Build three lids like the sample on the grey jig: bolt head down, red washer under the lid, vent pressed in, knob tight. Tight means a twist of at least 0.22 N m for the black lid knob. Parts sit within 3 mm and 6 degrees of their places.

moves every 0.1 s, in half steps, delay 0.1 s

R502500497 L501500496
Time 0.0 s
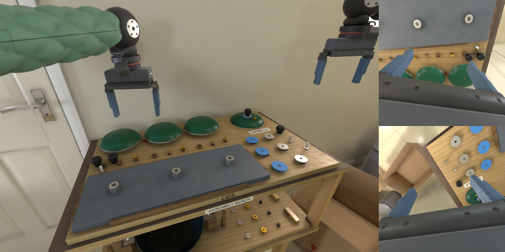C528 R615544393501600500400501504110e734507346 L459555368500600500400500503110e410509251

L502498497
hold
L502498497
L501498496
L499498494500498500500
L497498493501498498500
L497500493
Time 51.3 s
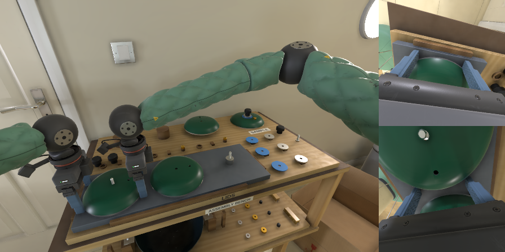C528 R459606353501600500473500596090e579525383 L417606341500600500473500596090e359541229

R505460513 L498494499
R500450536 L501478498
R496452563500500500460 L504460498
R492462586500500500460e494506501 L509442497
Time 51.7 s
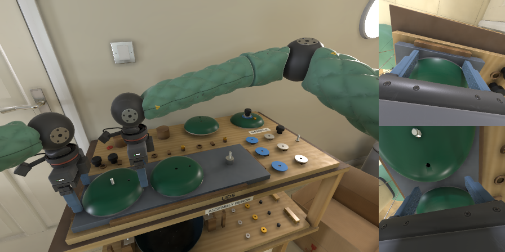C528 R459598360500600500473500596090e582523383 L417603341500600500473500596090e359541228

R486468602500500500460e486512500 L518428495
R480478607500500500468e476522500 L538424494
R475488604e464530500 L558430493
R467492606e449532497 L580442496
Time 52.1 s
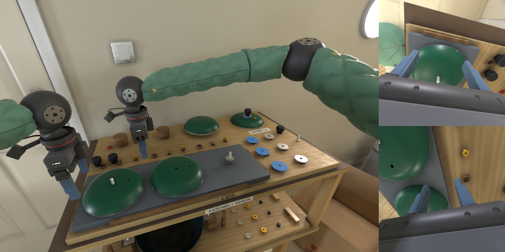C528 R453593385500600499473501596041e581524383 L425587340500600500473500596090e360536231

R463496601502500501500e438534494 L589460500
R455502598 L597474503
R451506600 L599482504e519464571
R447516592 L589490508e520468567
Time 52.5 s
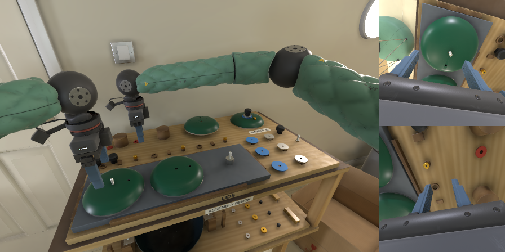C528 R445593403500600499473501596041e571529382 L442582340500600500473500596090e364527243

R444524585 L580496506e519474561
R449536572 L562506506
R458546554 L541512504
R473550532 L522510500500498500500
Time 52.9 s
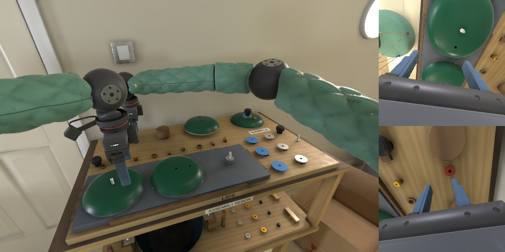C528 R434602420500600499473501596041e556537379 L456584342500600500472500596090e367522253

R487544515
R498524503
R501508498
hold
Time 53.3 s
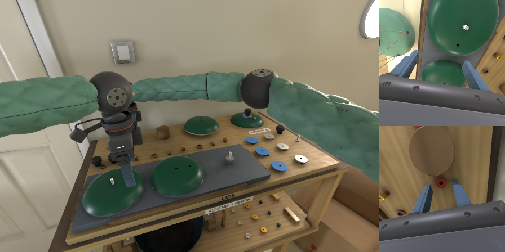C528 R433607422500600500473500596041e554541378 L456584342500600500472500596090e368522254

hold
hold
hold
R505512496
R508524496
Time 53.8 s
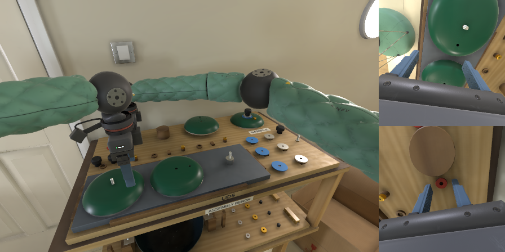C528 R433608421500600500473500596041e554541378 L456584342500600500472500596090e368522254

R507524497
R503512499
hold
R501500498500500500480
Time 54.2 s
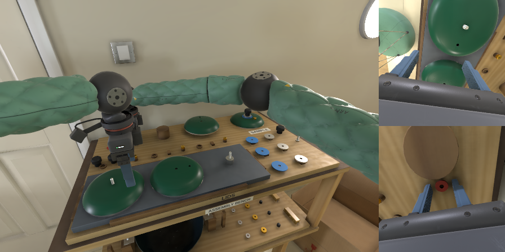C528 R433611421500600500473500596041e554543379 L456584342500600500472500596090e368522254

hold
hold
hold
R503496495
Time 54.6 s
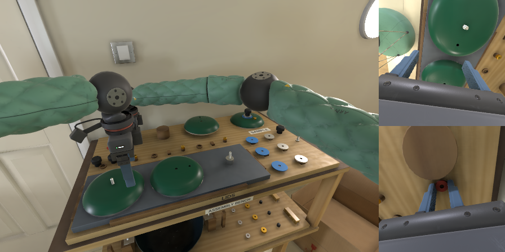C528 R433611422500600500473500596025e554543378 L456584342500600500472500596090e368522254

R505480496
R511458495500500500495
R525440488
R544434479
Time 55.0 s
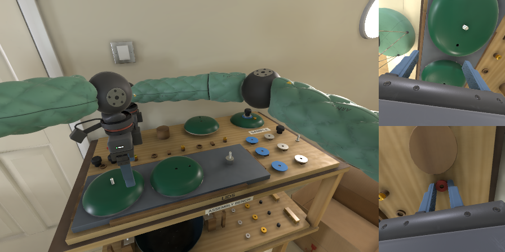C528 R435605420500600500473500596024e557539379 L456584342500600500472500596090e368522254

R567438469
R586450459
R597464455e580476521
R599476451e582480518
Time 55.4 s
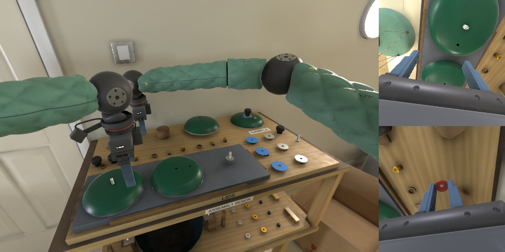C528 R453594412500600501473499596024e576530384 L456584342500600500472500596090e368522254

R599484451
R602490451 L502500501
R600490452 L508504510
R602490453 L514512522
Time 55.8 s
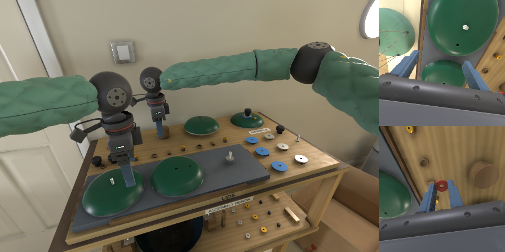C528 R471592403500600501473499596024e598525386 L456585343500600500472500596090e368522255

R599490454 L523522533
R600492452 L525530541
R602490451e582496498 L527536542e517506557
R599490451e577496494 L524538536e514510551
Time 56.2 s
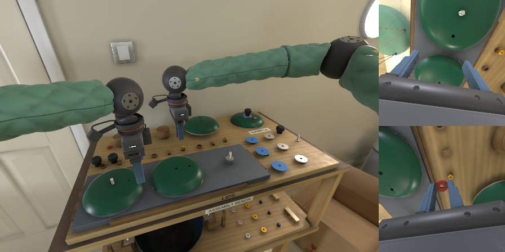C528 R491591393500600500473500596024e618522386 L461591351500600500472500596090e371522265

R599490451e578500493 L516536523e508514537
R599492451e579504491 L509530511e504518527
R602494451e584506487 L503518502e498516513
R600496452e581508485 Le499512509
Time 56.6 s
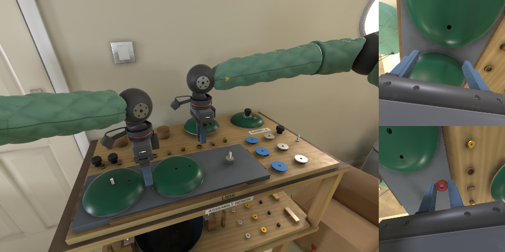C528 R511589383500600500473500596024e638521383 L463598354500600500472500596090e372523269

R595500456e576512484
R583506460e562516487
R562514470e542518492
R540518481
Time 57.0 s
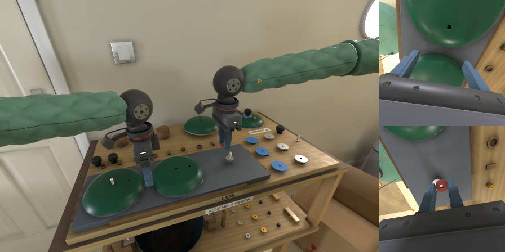C528 R529591375500600500473500596024e654522378 L463597354500600500472500596090e372523269

R520514492
R508506496
hold
hold
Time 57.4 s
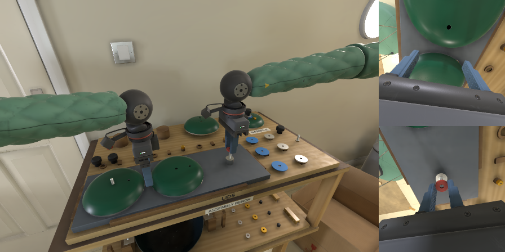C528 R530593374500600500473500596024e656523378 L463598354500600500472500596090e372523269

R503502499
R504506498
R504510498 L503498499
R503510499
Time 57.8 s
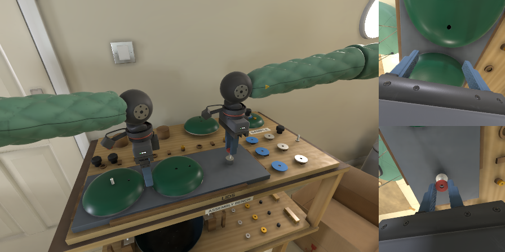C528 R530594374500600500473500596024e656524378 L463598354500600500472500596090e372523269

R503508499
R501506498
R501504498
hold
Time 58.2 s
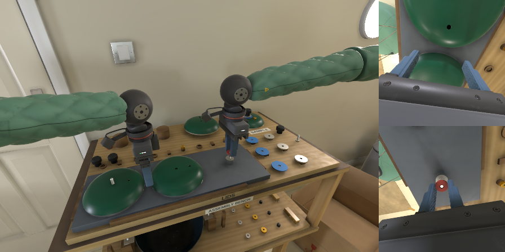C528 R530596374500600500473500596024e656525378 L463598354500600500472500596090e372523269

hold
hold
R504514498
R504530498
R501528498
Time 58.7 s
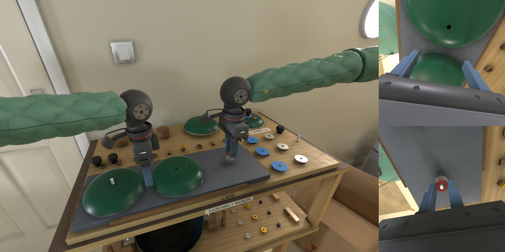C528 R531600374500600500473500596024e656527379 L463598354500600500472500596090e372523269

R501514498500500500515
hold
hold
R503498499
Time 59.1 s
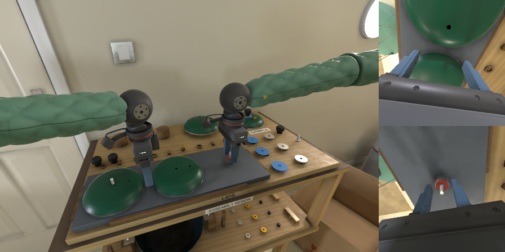C528 R530601374501600500473500596039e656527379 L463598354500600500472500596090e372523269

R500496500501500503540
R495486497501500503540
R487474494500500500529e471488507
R467470487e450482512
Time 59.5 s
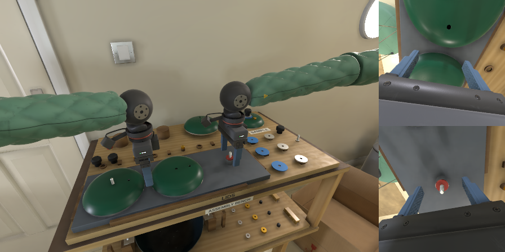C528 R528598373500600500473500596090e655526379 L463598354500600500472500596090e372523269

R448470484e430484517
R433478478500498500500e419490522 L501498498
R426484476e408492522
R429496476e410500521
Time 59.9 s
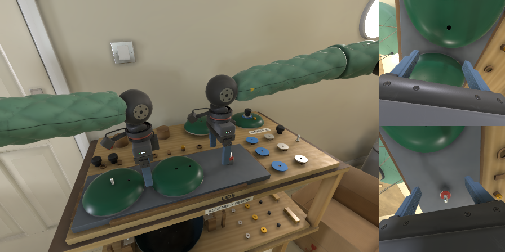C528 R516594370500600500472500596090e641521382 L463598354500600500472500596090e372523269

R437504479e417506518
R459514486
R476520489
hold
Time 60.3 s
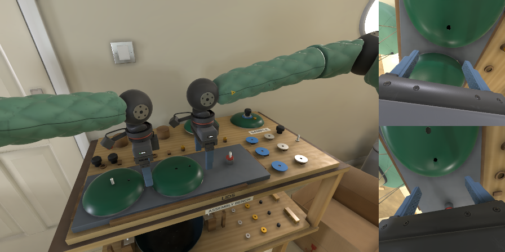C528 R505597367500600500472500596090e630522384 L463598354500600500472500596090e372523270

R501502498
R503498499
hold
R501502498 L501500498
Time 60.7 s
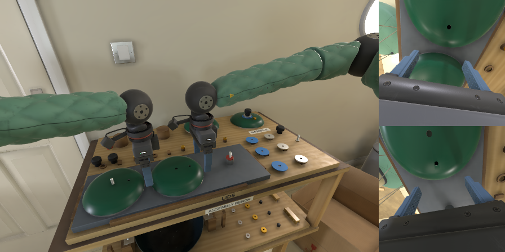C528 R505598367500600500472500596090e629522385 L463598354500600500472500596090e372523269

R501516498 L503514499
R503530499 L503530499
R503536499 L503538499
R501534498 L503534499
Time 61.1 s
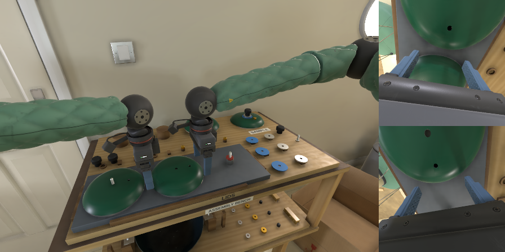C528 R505603367500600500472500596090e629525386 L463603354500600500472500596090e372525271

R498522496 L506520499
R495510497 L510510500e504506515
R493502495 L513502502
R493496495 L513496502
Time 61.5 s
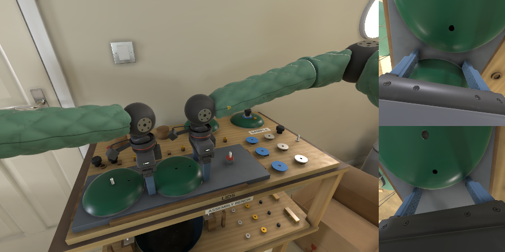C528 R504606366501600500472500596090e627527386 L464606355499600500472500596090e372526272

R493478495 L512478501
R493456495e487486498 L513456502
R504434498e500476493 L522432503
R518420502e520474489 L536420508
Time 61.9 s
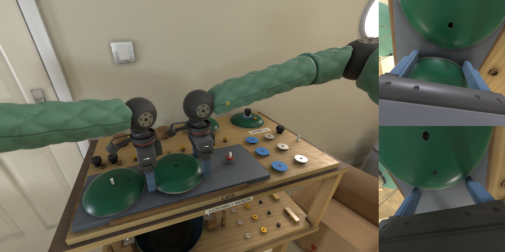C528 R505600367502600500472500596090e628522385 L464600355498600499472500596091e373523272

R548424511e550484488 L566424516e529466542
R574442519e575496486 L592442524501502496500e544466567
R593464527e593510481 L611464532e556470589
R600484527e596522481 L617484531e560482592
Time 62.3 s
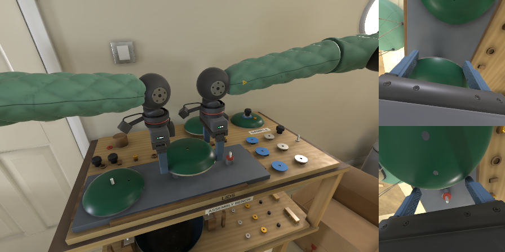C528 R522588372501600501472500596091e645519380 L482588360498600499472500596091e382513284

R600496527e595528478 L618496532e564490597
R598504526e592532476 L615504530e568496595
R590510525e582534476 L607510527e566502588
R579516520e571536478 L597514525e560508579
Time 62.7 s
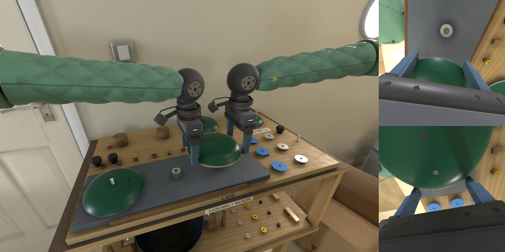C528 R541589377501600501472500596091e666523374 L500589365498600499471501596091e397509301

R556520514 L572520518e543518561
R534526507 L551526511e526526544
R512534501 L530536506e513530531
R499540497 L518538502
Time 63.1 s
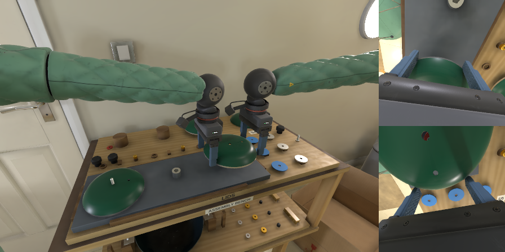C528 R550596380501600501472500596091e675528370 L510597368499600499472501596091e403510310

R495526497 L512526501
R495508497
hold
hold
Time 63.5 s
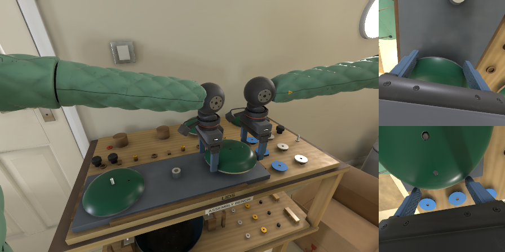C528 R550599380502600501472500596091e675530371 L510599368499600499472501596091e404512311

L512496501
hold
R493500495 L512500501
R495504494 L511504498
R495508494 L511506498
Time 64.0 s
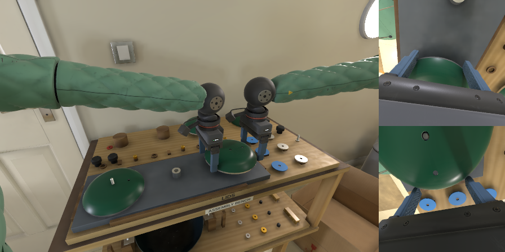C528 R550600380502600501472500596091e675530371 L510600368499600499472501596091e403512311

R493508495 L512508501
R493508495 L512508501
R493508495 L512506501
R493504495 L512502501
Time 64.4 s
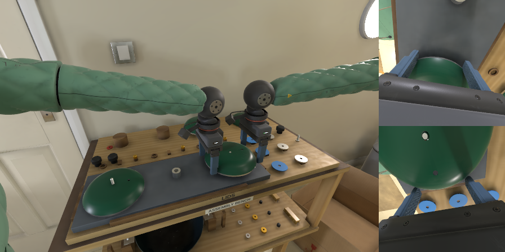C528 R550602380502600501472500596091e675531371 L510602368499600499472501596091e403514312

hold
hold
R493498495 L513498499
R493510495 L513508499
R493520495 L512518501
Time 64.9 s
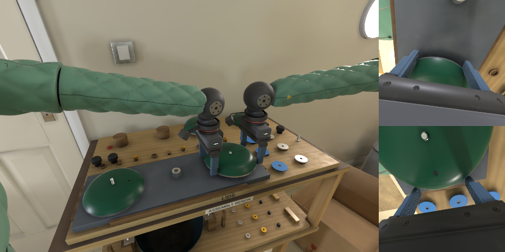C528 R550603380502600501472500596091e675532372 L510603368499600499472501596091e404514312

R493518495 L512518501
R495510497 L510510500
R502500497 L502500497
R510494500e503504499 L496492495e487510494
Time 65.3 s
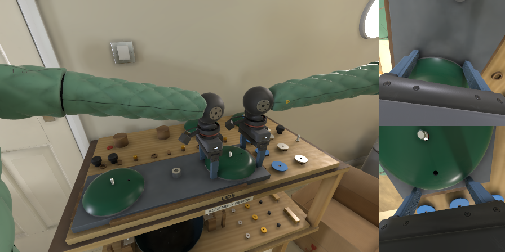C528 R550606380502600501472500596091e675534372 L510606368499600499472500596091e403516313

R513478502 L491478496e488502489
R518460505 L487462501501500498500e489496485
R535450516 L469456513501498498500
R557450530500500500460 L445456523500496500460
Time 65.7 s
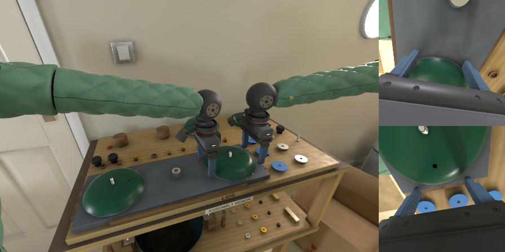C528 R554600381500600500472500596090e680532368 L506600369500600500472500596090e400514308

R579462540500500500460e558508465 L423466532500496500460
R594476547500500500460e564516459 L412478537500496500460
R602486553500500500460e567522456 L404486541500496500472
R602494553500500500476e561526457 L404488541501496503500
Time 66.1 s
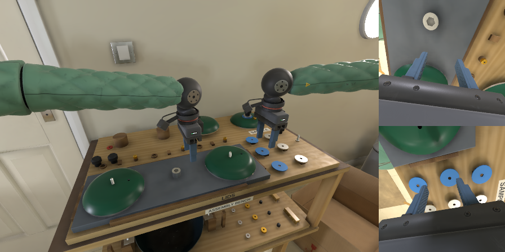C528 R570594389500600500472500596050e695534358 L491595375501600500469500595050e391516299

R605498552e555528458 L401490542501494503500
R603500551e549526461 L405490539
R605504552e542526463 L402490540500496500500
R600510552e537528467 L404490538500496500500
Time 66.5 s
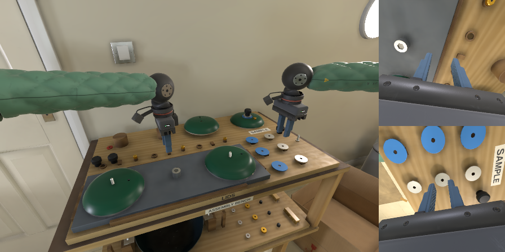C528 R591594401500600500472500596026e709540346 L470593384500600500466500594041e385519291

R592518546e528524473 L402488540502496501500
R579524540e521518480 L404488541502496501500
R554530527 L405490539502494501500
R533532515 L404490541e496514502
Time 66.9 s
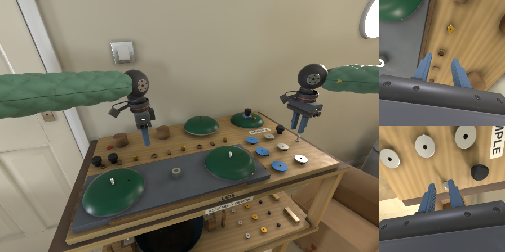C528 R610599410500600500472500596026e716544339 L446591394501600500463500593041e380522286

R515522506 L405490539499496502500
L402486540499496502500
L405488539502496501500
L405494539502496501500e505516518
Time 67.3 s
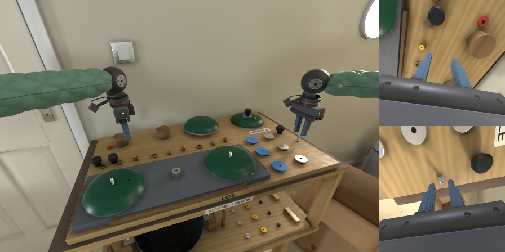C528 R611602411500600500472500596026e716546338 L426590403501600500460500592041e379524285

L406512538502496501500e507518524
L417534536502496501500
L439556526502496501500
L463568516499496502500
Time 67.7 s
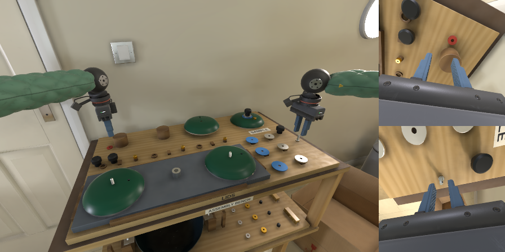C528 R611602411500600500472500596026e716545338 L410594410501600500458500591041e379528286

L484562506499496502500
L496546502e507528524
L501522498e508514520
hold
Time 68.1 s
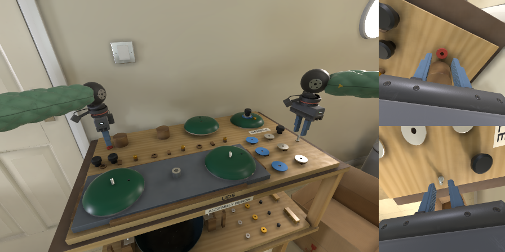C528 R611602411500600500472500596026e717545338 L406607411500600500456501590041e378532288

hold
hold
R501518498
R502534497
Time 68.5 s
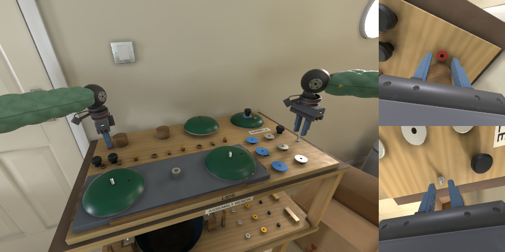C528 R611602411500600500472500596026e716546338 L406607411500600500456500590041e378532288

R502534497
R502520497
hold
hold
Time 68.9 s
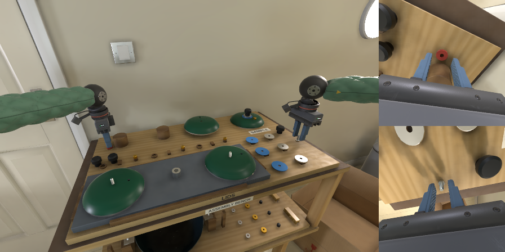C528 R611608411500600500472500596026e717547338 L406607411500600500456500590041e378532288

R503498499500500500474
hold
hold
hold
